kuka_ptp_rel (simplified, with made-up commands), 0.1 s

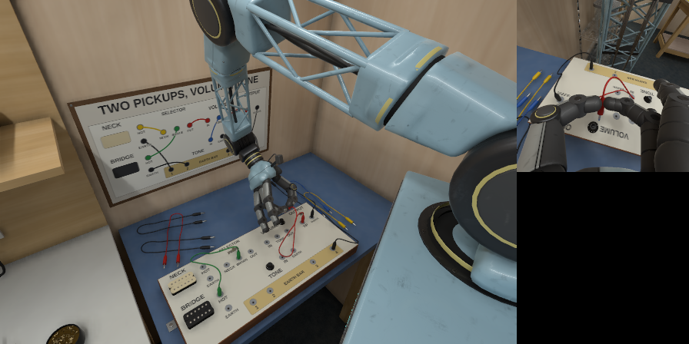R joints 11 72 -20 92 7 75 -117, 438 -239 128, -82 19 -54, 16 98 10, 1, tips 0 -14 158, 30 95 176, 0 11 160, -30 95 176. Torso joints 774. Base. Camera 182 341 724, 44 -68 -59, -84 -55 2

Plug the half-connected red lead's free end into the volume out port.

PTP_REL {A1 -0.28, A2 1.93, A3 0.33, A4 -0.98, A5 -1.00, A6 1.67, A7 -0.07}
GRIP(0.0)
